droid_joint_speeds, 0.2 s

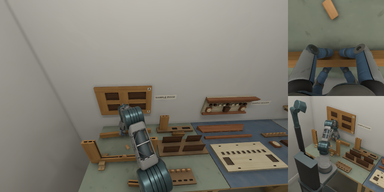R joints -42 20 49 78 0 53 -26, 620 291 37, 0 0 -100, 66 75 0, 27, tips 0 -23 155, 24 0 154, 0 23 156, -24 0 156. Torso joints 589. Base. Camera 30 159 784, 85 -5 -52, -5 -100 0

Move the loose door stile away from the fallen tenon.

[0.00, 0.01, 0.03, -0.01, 0.00, -0.02, 0.08, 0.92, 0.000, 0.000, 0.000, 0.000, 0.000, 0.000, 0.000, 0.000, 0.000, 0.000, 0.000, 0.000, 0.000, 0.000, 0.000, 0.00]
